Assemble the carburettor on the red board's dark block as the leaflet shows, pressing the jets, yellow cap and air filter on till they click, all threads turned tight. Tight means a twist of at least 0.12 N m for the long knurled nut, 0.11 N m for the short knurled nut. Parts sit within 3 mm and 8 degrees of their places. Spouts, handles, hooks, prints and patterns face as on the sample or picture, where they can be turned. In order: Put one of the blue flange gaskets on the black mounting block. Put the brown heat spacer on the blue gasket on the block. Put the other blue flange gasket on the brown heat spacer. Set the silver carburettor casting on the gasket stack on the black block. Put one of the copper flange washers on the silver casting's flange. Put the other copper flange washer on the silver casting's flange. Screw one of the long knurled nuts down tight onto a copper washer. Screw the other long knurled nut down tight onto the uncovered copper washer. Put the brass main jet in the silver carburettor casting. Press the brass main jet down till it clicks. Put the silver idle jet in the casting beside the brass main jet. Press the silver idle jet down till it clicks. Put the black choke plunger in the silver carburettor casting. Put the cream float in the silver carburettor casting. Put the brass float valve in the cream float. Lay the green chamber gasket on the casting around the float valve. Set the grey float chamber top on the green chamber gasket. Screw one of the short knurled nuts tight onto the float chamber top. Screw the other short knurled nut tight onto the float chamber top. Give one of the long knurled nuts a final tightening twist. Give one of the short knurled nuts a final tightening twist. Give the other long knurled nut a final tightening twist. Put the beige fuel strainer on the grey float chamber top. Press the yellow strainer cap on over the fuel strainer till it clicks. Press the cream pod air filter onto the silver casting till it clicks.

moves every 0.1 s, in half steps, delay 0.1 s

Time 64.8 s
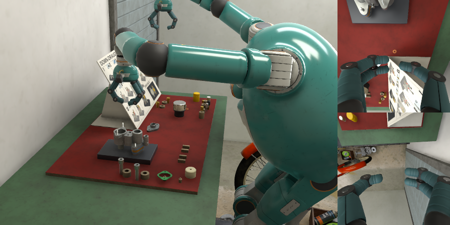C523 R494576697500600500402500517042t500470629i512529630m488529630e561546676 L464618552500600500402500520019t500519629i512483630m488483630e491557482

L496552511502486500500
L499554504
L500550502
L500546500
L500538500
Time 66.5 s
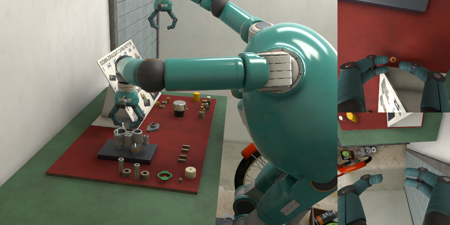C523 R494576697500600500402500517042t500470629i512529630m488529630e561546676 L463642554499600499401499511020t500519629i512482630m488482631e490570486

L500524502
L500514500
hold
hold
hold
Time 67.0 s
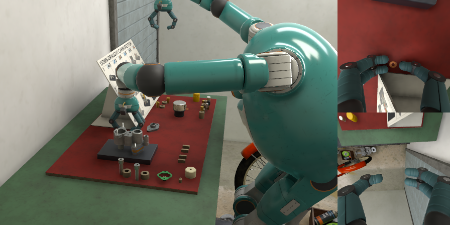C523 R494576697500600500402500517042t500470629i512529630m488529630e561546676 L463647554499600500401499511020t500519629i512482630m488482631e490573487

L500504500
L500508500
L500510500
L500500500
hold
hold
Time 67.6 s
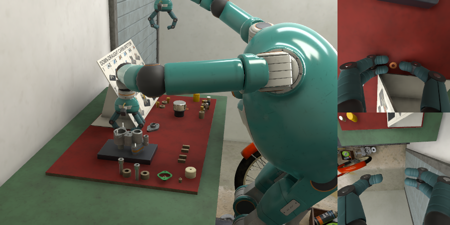C523 R494576697500600500402500517042t500470629i512529630m488529630e561546676 L463647554499600500401499511020t500519629i512482630m488482630e490573487

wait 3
Lt500499500
Lt500494500i500504500m500505500
hold
Li500505500
Lt500497500i500505500m500505500
Li500504500m500504500
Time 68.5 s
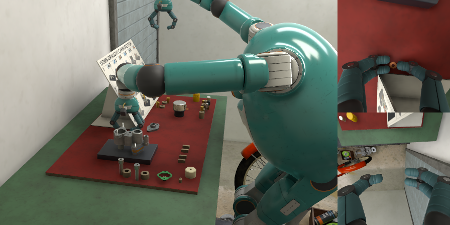C523 R494576697500600500402500517042t500470629i512529630m488529630e561546676 L463647554499600500401499511011t500514629i512485630m488486630e490573487

Lt500498500i500503500m500501500
Lt500500499i500500499m500501499
L498502500
Lt500498499i500501500m500504499
Lt500498499m500503499
